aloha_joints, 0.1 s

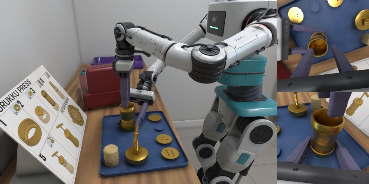R joints 53 7 -81 72 -127 24 1, 533 202 24, 37 77 -52, 90 -43 0, 69. L joints 72 35 -63 85 72 -103 39, 537 217 137, 5 1 -100, 9 100 2, 54. Torso joints 373. Base. Camera 477 911 461, 1 -92 -38, -100 0 -3
[1.263, 0.615, -1.108, 1.487, 1.248, -1.796, 0.681, 0.42, 0.918, 0.115, -1.409, 1.255, -2.215, 0.420, 0.009, 0.54, 0.373, 0.000, 0.000, 0.000]

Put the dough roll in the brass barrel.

[1.271, 0.647, -1.116, 1.511, 1.249, -1.782, 0.842, 0.42, 0.919, 0.115, -1.409, 1.258, -2.218, 0.425, 0.011, 0.46, 0.372, 0.000, 0.000, 0.000]
